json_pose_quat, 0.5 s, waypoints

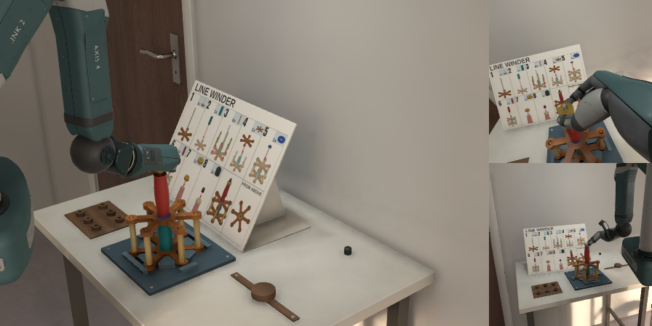R 408 311 975, 13 78 -61, 99 -16 0, 13, tips 15 27 124, 15 66 125, 7 44 63. Camera 184 -971 1538, 28 87 -40, 95 -31 -3
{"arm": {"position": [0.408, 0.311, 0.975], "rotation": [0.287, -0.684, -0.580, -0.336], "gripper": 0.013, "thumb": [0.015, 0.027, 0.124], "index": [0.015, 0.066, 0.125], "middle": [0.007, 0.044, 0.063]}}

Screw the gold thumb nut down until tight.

{"arm": {"position": [0.409, 0.313, 0.975], "rotation": [0.248, -0.681, -0.630, -0.279], "gripper": 0.015, "thumb": [0.015, 0.025, 0.124], "index": [0.016, 0.068, 0.125]}}
